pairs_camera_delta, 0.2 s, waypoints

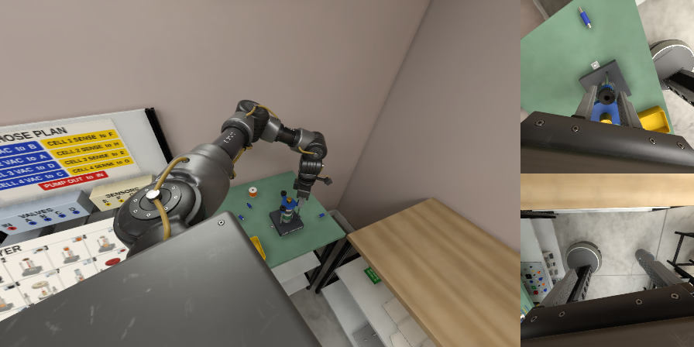R 571 415 3, 0 76 65, 56 54 -63, 110. L 183 124 781, 0 76 65, -32 62 -72, 36. Head 56 41. Camera 1635, 0 -76 -65

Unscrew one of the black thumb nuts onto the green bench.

R: position x=+0 y=+0 z=+0 | L: position x=+0 y=-1 z=+0 rotation rx=+0.0 ry=+24.5 rz=+20.5
